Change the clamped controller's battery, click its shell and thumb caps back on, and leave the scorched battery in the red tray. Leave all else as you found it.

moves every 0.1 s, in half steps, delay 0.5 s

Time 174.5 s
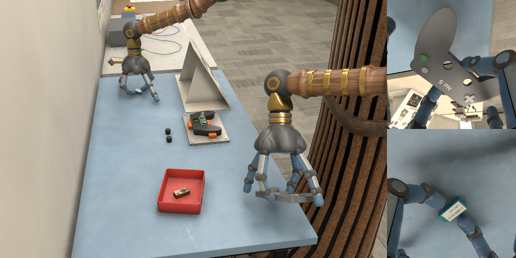C529 R434682660500600500574500567034t500474663i644500660m500527663r357500660e526566641 L555661452499587451578531555051t500536678i616500677m500465678r384500677e637563433

Rt500504500m500496500
Rt500504498i503500497m500495498r501500501
Rt500507495i499500501m500490493r506500505
Rt500508493i495500504m500486490r508500506
R503490500i493500506m500487491r508500506
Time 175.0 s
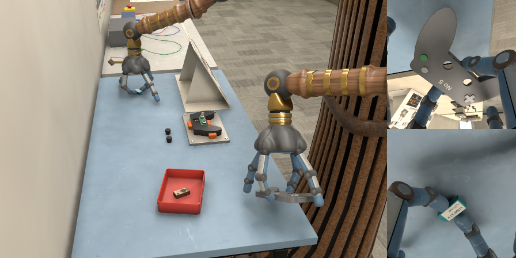C529 R434682660500600500574500567021t500480662i642500661m500520662r356500659e526566641 L555661452499587451578531555051t500536678i616500677m500465678r384500677e637563433

R503478500500498500500t500508495i492500506m500488492r508500506
R504458495500494503500i493500505r508500505
R504438488499490504500i495500503r508500505
R508430471497480508500r508500505
R510428453498468513500i501500499r507500504
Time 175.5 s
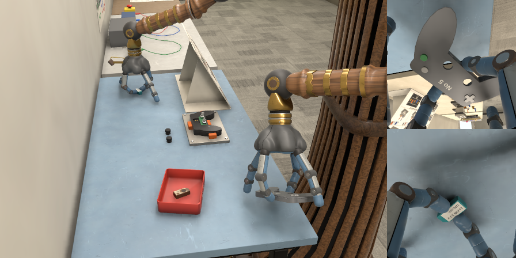C529 R434681660500600500574500567015t500483661i638500665m500518661r361500663e527566641 L555661452499587451578531555051t500536678i616500677m500465678r384500677e637563433

R512436439497460518500r507500504
R511444434496454519500r507500504e561534484
R513454431496452522500e559530483
R515464432495454524500r505500503
R516472430498454523500r505500503
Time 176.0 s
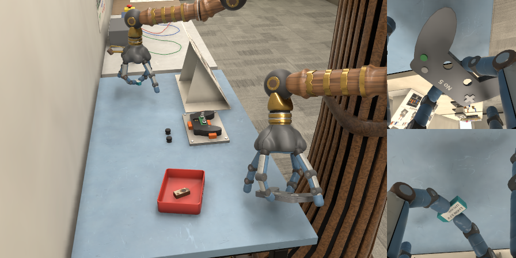C529 R435665653493600498562506578015t500483661i624500674m500518661r373500670e542576639 L555661452499587451578531555051t500536678i616500677m500465678r384500677e637563433

R519476430500454524500
R520482428501452523500
R521486429504452522500
R521488429506454522500
R524492429510454520500
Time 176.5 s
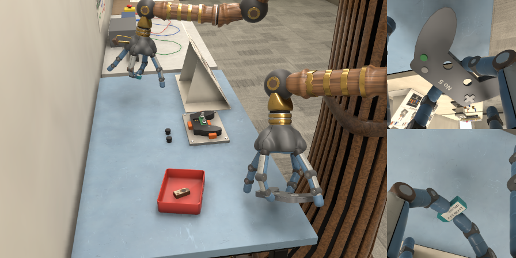C529 R438653634474596489520516597015t500483661i624500674m500518661r381500675e560585632 L555661452499587451578531555051t500536678i616500677m500465678r384500677e637563433

R526496430514452518500
R529498432517452514500
R532500435519454511500
R536502437520454510500
R541506440521454505500
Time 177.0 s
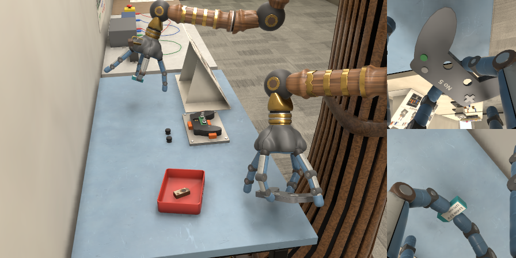C529 R442649615463591480476511596015t500483661i624500674m500518661r383500677e571590624 L555661452499587451578531555051t500536678i616500677m500465678r384500677e637563433

R544508443523454502500
R549512446524454500500
R555516451525454496500
R560518454526456492500
R566522459527456487500
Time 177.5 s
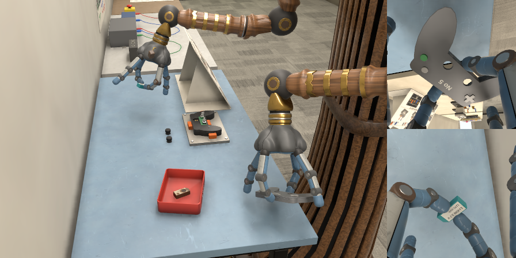C529 R450649596462590479435490575015t500483661i624500674m500518661r383500677e581592615 L555662452499587451578531555051t500536678i616500677m500465678r384500677e637563433

R575526465523456485500
R581528470523458482500
R585530478520460480500
R592534482515462476500
R586534490510468480500e530498479
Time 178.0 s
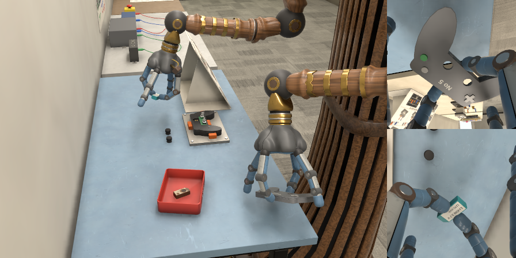C529 R465654582473595487409479535015t500483661i624500674m500518661r383500677e587592610 L555662452499587451578531555051t500536678i616500677m500465678r384500677e637563433

R576534498506478485500e539496474
R559530503503488490500
R539522504
R519512504501500498500
R508504503
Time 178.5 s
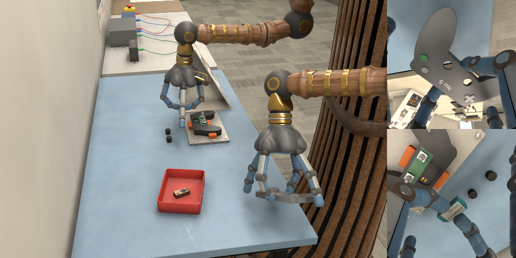C529 R489663575493600498400493493015t500483661i624500674m500518661r383500677e593592606 L555662452499587451578531555051t500536678i616500677m500465678r384500677e637563433

hold
hold
hold
R499508502
R499516502
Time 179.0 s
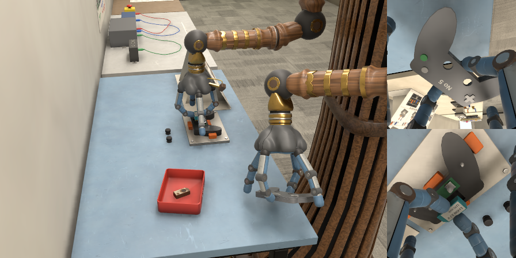C529 R501669575500600500401500485015t500483661i624500674m500518661r383500677e602591600 L555662452499587451578531555051t500536678i616500677m500465678r384500677e637563433

R499516502
R500512503
R500508503
R502506501
R502506501
R503506502
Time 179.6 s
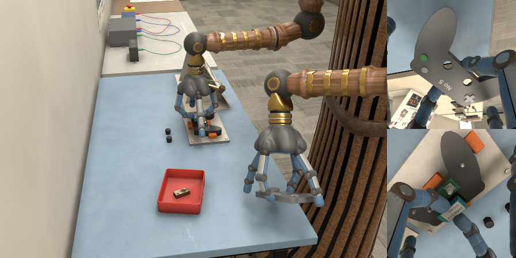C529 R501671575500600500401500485015t500483661i624500674m500518661r383500677e601591601 L555662452499587451578531555051t500536678i616500677m500465678r384500677e637563433

hold
R502500501
hold
hold
Rt500506496i504500498m500491494r501500500
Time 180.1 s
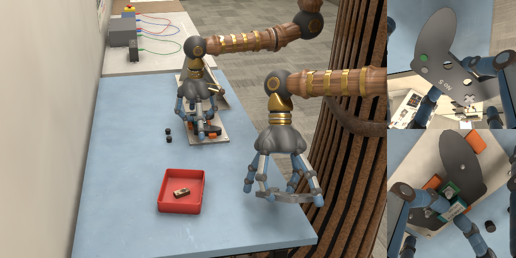C529 R500674575500600500401500485015t500483661i624500674m500518661r383500677e600591601 L555662452499587451578531555051t500536678i616500677m500465678r384500677e637563433

Rt500502499i501500499m500497498
Rt500499500i501500500m500501500r499500500
Rt500499500i499500501m500501500r499500500
Rt500498500i496500503m500501500
Rt500497500m500502500
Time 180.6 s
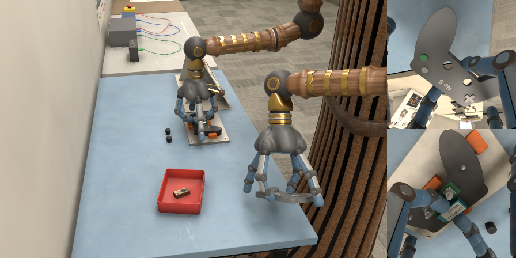C529 R500674575500600500401500485015t500483661i624500674m500518661r384500677e601591601 L555662452499587451578531555051t500536678i616500677m500465678r384500677e637563433

Rt500493500i506500496m500506500r492500496
Rt500492501i514500491m500506500r483500490
Rt500495501i520500486r480500488
Rm500502501r484500489
Rt500499501i508500494r487500490
